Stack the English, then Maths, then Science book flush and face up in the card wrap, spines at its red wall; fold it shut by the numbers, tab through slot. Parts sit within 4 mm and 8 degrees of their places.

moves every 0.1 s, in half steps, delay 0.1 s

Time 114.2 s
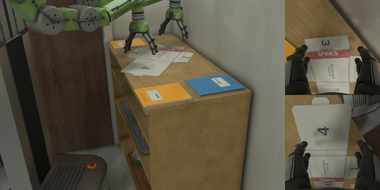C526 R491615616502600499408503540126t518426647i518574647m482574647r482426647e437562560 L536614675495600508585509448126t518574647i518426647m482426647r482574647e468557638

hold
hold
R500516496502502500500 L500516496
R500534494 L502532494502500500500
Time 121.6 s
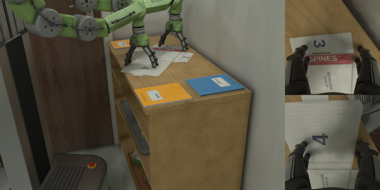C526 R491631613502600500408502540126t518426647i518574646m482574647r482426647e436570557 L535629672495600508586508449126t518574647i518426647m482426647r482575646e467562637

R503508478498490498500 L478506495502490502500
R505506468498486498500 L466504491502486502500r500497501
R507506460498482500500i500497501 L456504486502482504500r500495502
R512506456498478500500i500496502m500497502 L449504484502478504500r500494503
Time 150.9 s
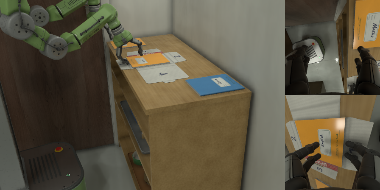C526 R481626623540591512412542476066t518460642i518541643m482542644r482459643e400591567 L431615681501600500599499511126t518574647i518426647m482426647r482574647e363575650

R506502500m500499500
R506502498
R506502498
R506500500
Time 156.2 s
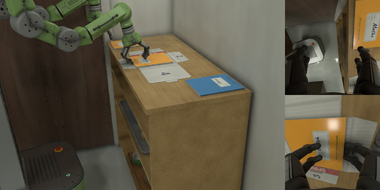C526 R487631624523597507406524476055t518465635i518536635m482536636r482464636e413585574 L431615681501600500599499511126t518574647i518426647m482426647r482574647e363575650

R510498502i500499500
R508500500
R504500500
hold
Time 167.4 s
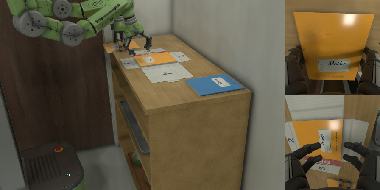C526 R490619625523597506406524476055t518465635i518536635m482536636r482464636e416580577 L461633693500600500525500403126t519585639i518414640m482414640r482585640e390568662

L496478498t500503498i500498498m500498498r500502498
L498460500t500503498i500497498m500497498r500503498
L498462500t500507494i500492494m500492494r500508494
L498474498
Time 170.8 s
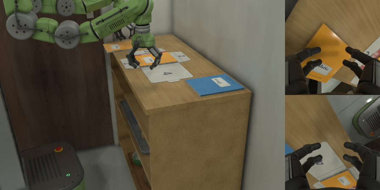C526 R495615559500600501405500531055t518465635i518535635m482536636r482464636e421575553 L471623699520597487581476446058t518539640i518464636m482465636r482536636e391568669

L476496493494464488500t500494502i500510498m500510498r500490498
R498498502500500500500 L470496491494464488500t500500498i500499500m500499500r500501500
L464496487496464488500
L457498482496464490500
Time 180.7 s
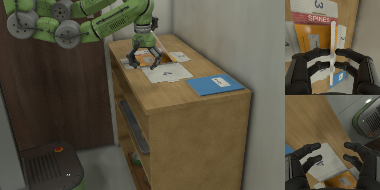C526 R496615559500600500405500532055t518465635i518535635m482536636r482464636e422575553 L504598629549586512584450521012t518515628i518487626m482486627r482514627e400567631

L470530495t500501501i500497502m500496502r500504501
L470536495500500502500t500507501i500492501m500490501r500509501
L470542495500500504500t500502501i500498501m500496501r500502501
L474544495500500504500t500506501i500492501m500494501r500507501
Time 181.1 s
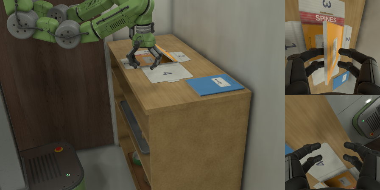C526 R496615559500600500405500532055t518465635i518535635m482536636r482464636e422575553 L498605627548587512584450521027t518522630i518478630m482477630r482522629e394573631

L476546495498500504500t500502500i500496501m500499500r500502501
L478546495498500506500t500507500i500491500m500494500r500507500
L482544497498500508500t500502500i500497500m500499500r500502500
L486542498498500508500t500506501i500495502m500493502r500507502
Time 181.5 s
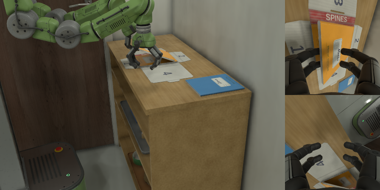C526 R496615559500600500405500532055t518465635i518535635m482536636r482464636e422575553 L493615626545588511586453522040t518527630i518471631m482472631r482527630e390577631

L488540500498500506500t500502501i500500499m500497500r500502500
L490538500t500505504i500495506m500491507r500507506
L490534500t500504504m500494506r500504504
L486514498t500507508i500490512m500492510r500509510
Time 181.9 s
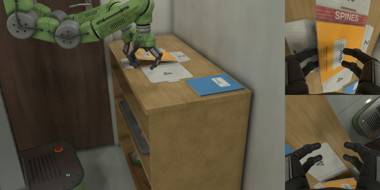C526 R496615559500600500405500532055t518465635i518535635m482536636r482464636e422575553 L491625626541591510588458522050t518532632i518466632m482465633r482532632e390579632

L480496495t500506508i500492511m500497506
L478490495i500493509
L478494495i500500502m500502501r500500502
L482500497
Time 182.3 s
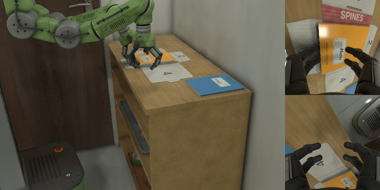C526 R496615559500600500405500532055t518465635i518535635m482536636r482464636e422575553 L488626625542590510588457522067t518540642i518456646m482458642r482542642e386581632

Li500501497
L500498502t500501500i500501497
L506500502
L514500504
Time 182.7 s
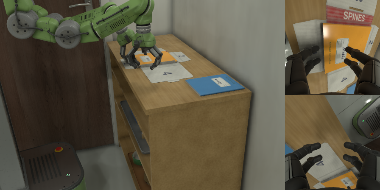C526 R496615559500600500405500532055t518465635i518535635m482536636r482464636e422575553 L486626624541590510588457522066t518540642i518459644m482459643r482541643e385582632

L520498507
L518498507
L512498504
L508500504
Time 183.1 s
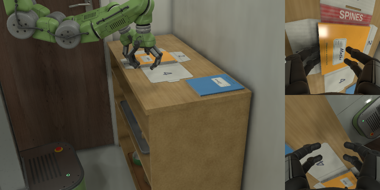C526 R496615559500600500405500532055t518465635i518535635m482536636r482464636e422575553 L490626625541591510588458522066t518541642i518459643m482459643r482541643e389580632

hold
L500498502
hold
hold
hold
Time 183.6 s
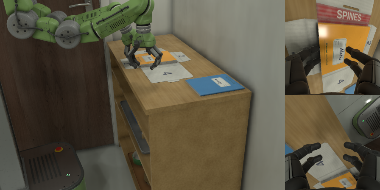C526 R496615559500600500405500532055t518465635i518535635m482536636r482464636e422575553 L491626626541591510588457522066t518541642i518459643m482459642r482541643e390580632

hold
Lm500501499
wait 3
L500498500
L502498502
L502498502m500501501
L502498502
hold
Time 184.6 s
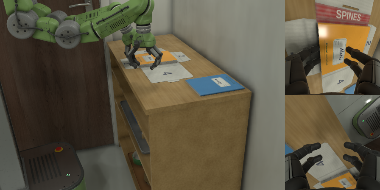C526 R496615559500600500405500532055t518465635i518535635m482536636r482464636e422575553 L492626626541591510588457522066t518541642i518459643m482459642r482541643e390579632

hold
hold
L494496500
L488490498
L486466498
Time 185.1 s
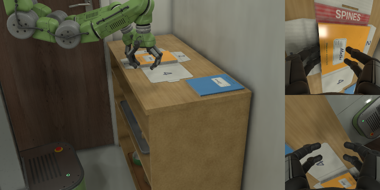C526 R496615559500600500405500532055t518465635i518535635m482536636r482464636e422575553 L492626626541591510588457522066t518541642i518459643m482459643r482541643e390579632

L486442498m500499500
L488442500
L492458500
L496480500
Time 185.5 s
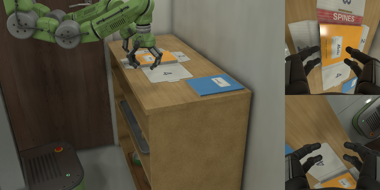C526 R496615559500600500405500532055t518465635i518535635m482536636r482464636e422575553 L490617625542590510588457522066t518541642i518459643m482459643r482541643e389578631

hold
L498498502
hold
hold
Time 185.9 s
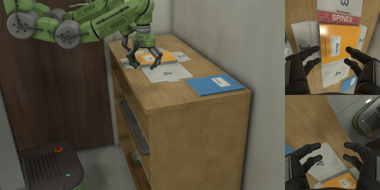C526 R496615559500600500405500532055t518465635i518535635m482536636r482464636e422575553 L489614625541590510588457522066t518541642i518459643m482459643r482541643e390577631

hold
B502499497
B507496488
B513491476
B520486463
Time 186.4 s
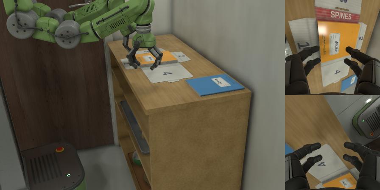C526 R497615554500600500406500535055t518465635i518535635m482536636r482464636e424575550 L493614620542590508588457519066t518541642i518459643m482459643r482541643e394577629

B526481452
R502502496 B532477442
B536474434
L498498498 B539471428
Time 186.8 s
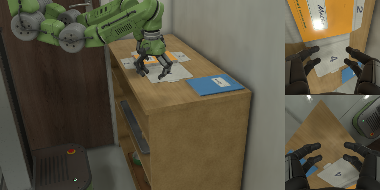C526 R505615529500600500412500548055t518465635i518535635m482536636r482464636e430575539 L510614596542591503590457507066t518541642i518459643m482459643r482541643e410577621

B540470424
B541469422
B540469423
B539470426
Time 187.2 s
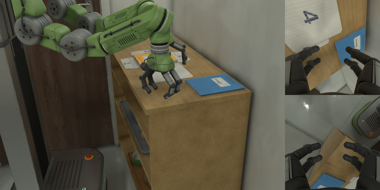C526 R508615488500600500425500566055t518465635i518535635m482536636r482464636e438575515 L529614552542591493589458486066t518541642i518459643m482459643r482541643e436577600

B537473431
B533476437
B528480447
B523484457
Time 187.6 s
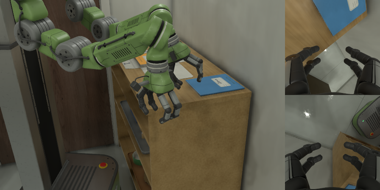C526 R503616449499600501441499581055t518465635i518535635m482536636r482464636e440575488 L537615507539591485584458467066t518541642i518459643m482459643r482541643e459577570

B517488469
B510493481
hold
hold
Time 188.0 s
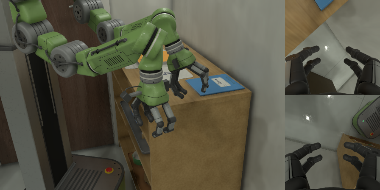C526 R500616438500600501446499584055t518465635i518535635m482536636r482464636e439575481 L537614493538591482582458462066t518541642i518459643m482459643r482541643e463577562

hold
hold
hold
hold
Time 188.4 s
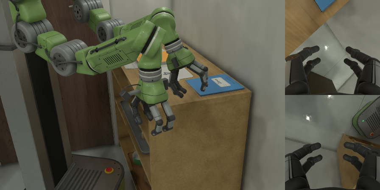C526 R500615439500600500446500584055t518465635i518535635m482536636r482464636e439575481 L537614494538590482582457462066t518541642i518459643m482459643r482541643e463577562

Lt500506502i500495501m500495501r500506501
Lt500523502i500477502m500477502r500523502
Lt500543495i500456495m500456495r500545495
Lt500549485i500449486m500448486r500551486
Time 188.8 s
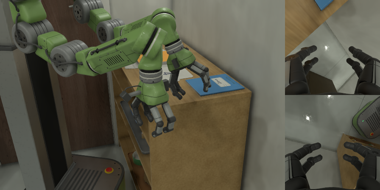C526 R500615439500600500446500584055t518465635i518535635m482536636r482464636e439575481 L537614494538591482582457462095t518556645i518445645m482445645r482555645e463577562

Lt500535484i500461483m500461483r500539483
Lt500518489m500480488r500520488
hold
hold
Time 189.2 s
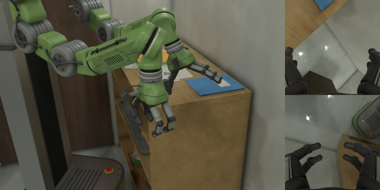C526 R500615439500600500446500584055t518465635i518535635m482536636r482464636e439575481 L537614494538591482582457462126t519598631i518399629m482399630r482601630e463577562

Lt500501498
hold
L505500514500506502500t500500499
L517504529502512506500
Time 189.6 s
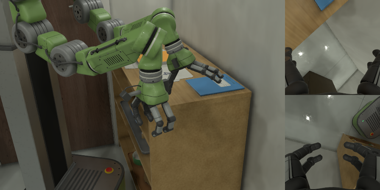C526 R500615439500600500446500584055t518465635i518535635m482536636r482464636e439575481 L537614494538591482582458462126t519601628i518398629m482398629r482601629e463577562

L534512555508524510500
L551518582511538516500t500499501i500501501m500501500r500499501
L564522600515548519500t500498501i500502501m500501501r500498501
L568522606517552519500t500493505i500509507m500509507r500490507
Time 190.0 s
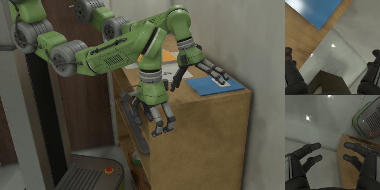C526 R500615439500600500446500584055t518465635i518535635m482536636r482464636e439575481 L545618507525595481575468442126t519600628i518398629m482399630r482601630e469576566

L568524608519552519500t500498502i500503502m500503502r500498501
R498498502 L568522608521552517500t500495504i500508505m500508506r500493505
L566522604522552513500t500501500i500498498m500497498r500501499
L563520598522550509500t500500501i500500499m500500499
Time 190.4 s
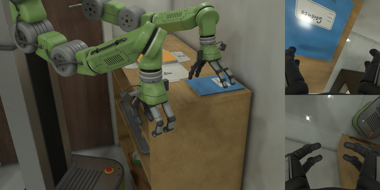C526 R500615439500600500446500584055t518465635i518535635m482536636r482464636e439575481 L560623530506599489550487414126t519595632i518406634m482405634r482594634e485567571

L549516582518540505500t500494504i500509506m500509505r500490506
L532510555514526502500t500498502i500502501m500500499r500499500
L515506531508514500500t500497502i500503502m500501501r500498501
L504498510t500502499i500497497m500498498r500504497
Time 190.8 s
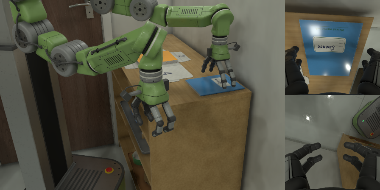C526 R500615439500600500446500584055t518465635i518535635m482536636r482464636e439575481 L569627546500600500526500404126t519593634i518409636m482407635r482591636e497557574

L498498502i500498498
hold
hold
L498506502
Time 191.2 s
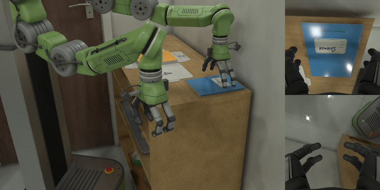C526 R500615439500600500446500584055t518465635i518535635m482536636r482464636e439575481 L569627546500600500525500403126t519594633i518407634m482407634r482593634e497556574

L498512502
L496522504
L496526504
L496522504
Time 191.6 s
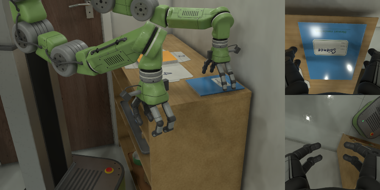C526 R500615439500600500446500584055t518465635i518535635m482536636r482464636e439575481 L569631546500600500525500403126t519594633i518407634m482407634r482593634e498557574

L498510502t500496503i500503503m500503502r500497502
L496504502t500494504i500506504m500505503r500495503
Lt500495504i500505503m500505503
Lt500496504i500504503m500505504r500495504
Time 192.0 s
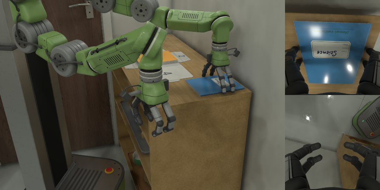C526 R500615439500600500446500584055t518465635i518535635m482536636r482464636e439575481 L569633546500600500526500403126t519589636i518410637m482410636r482590636e498558574

Lt500496503i500505503m500504503r500496503
Li500504503m500504503r500495503
Lt500495503i500505503m500505503r500495503
Lt500493504i500510505m500510505r500490505
Lt500493504i500511505m500510505r500490505
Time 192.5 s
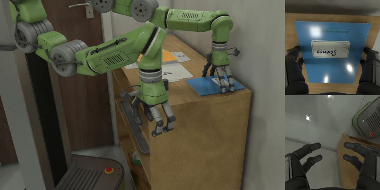C526 R500615439500600500446500584055t518465635i518535635m482536636r482464636e439575481 L569633546500600500526500403126t519586639i518414639m482413639r482586639e498558574

L496504504500492500500t500492504m500510505r500490505
L494504504500482500500t500493503r500491504
L492504502500466502500m500509504
L490504502500450502500t500494502i500508503m500508503r500493503
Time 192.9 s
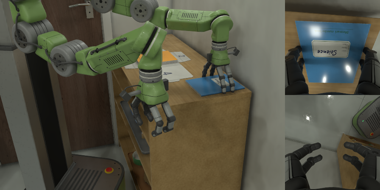C526 R500615439500600500446500584055t518465635i518535635m482536636r482464636e439575481 L569633546501600500534500406126t518584641i518416640m482415640r482584641e497558574

L488504502500442500500t500495502i500507503m500507503r500494503
L488504502500440500500i500506503
L488504502500438500500t500493503i500508504m500509504r500492503
L486504502500438502500i500509505r500491504
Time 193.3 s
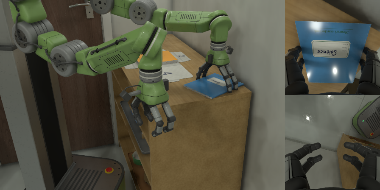C526 R500615439500600500446500584055t518465635i518535635m482536636r482464636e439575481 L568633546501600500564500423126t518584640i518416640m482415640r482584640e496561574

L486504500500438502500
L486504498500438500500
L484504497500438500500
L484504499500438500500
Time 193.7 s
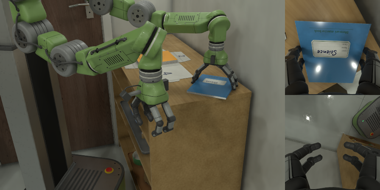C526 R500615439500600500446500584055t518465635i518535635m482536636r482464636e439575481 L566633545500600500591500458126t518584640i518415640m482415640r482584640e494564574

L484504497500438502500
L486504496500438500500
L486504494500438500500
L486504494500438500500
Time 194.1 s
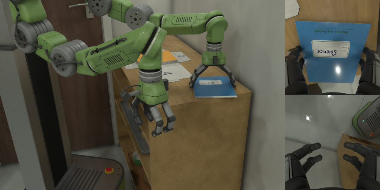C526 R500615439500600500446500584055t518465635i518535635m482536636r482464636e439575481 L563633544500600500600500500126t518584640i518416640m482415640r482584640e492566574

L484504493500438500500
L484504493500438500500
L486504492500438500500
L488504490500438500500
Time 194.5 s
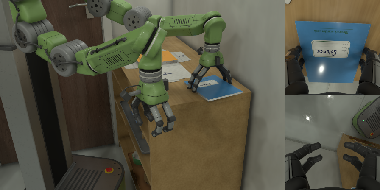C526 R500615439500600500446500584055t518465635i518535635m482536636r482464636e439575481 L561633543500600500590500543126t518584640i518415640m482415640r482584640e490569574

L488504490500438500500
L486504490500438500500
L484504491500438500500
L480504491500438500500
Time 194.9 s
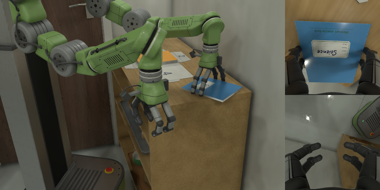C526 R500615439500600500446500584055t518465635i518535635m482536636r482464636e439575481 L559633540500600500563500577126t518584640i518416640m482415640r482584640e489570573

L470504493500438500500
L460504495500438500500
L448504496500444502500t501493504i500509504m500510505r500492504
L440504494500452502500
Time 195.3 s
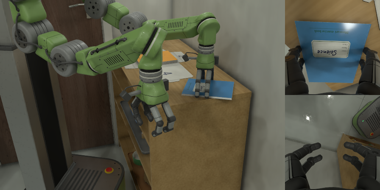C526 R500615439500600500446500584055t518465635i518535635m482536636r482464636e439575481 L554633538500600500524500597126t518584640i518416640m482415640r482584640e485575573

L432504490500466500500
L426504487500478500500t500493503i500506503m500507504r500493503
L424504485500486502500t500495502i500504501m500505502r500496502
L426504485500488502500t500496502i500502501m500503502r500497502
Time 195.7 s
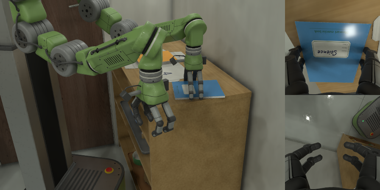C526 R500615439500600500446500584055t518465635i518535635m482536636r482464636e439575481 L541632536501600500499500600126t519584641i518416640m482416640r482584640e474582574

L428504487500488502500t501497501i500502500m500503501r500499500
L428504487500488502500t501495502i500504502m500505502r500496502
L426504485500488502500
L426504485500486502500t500493504i500507504m500508504r500492504
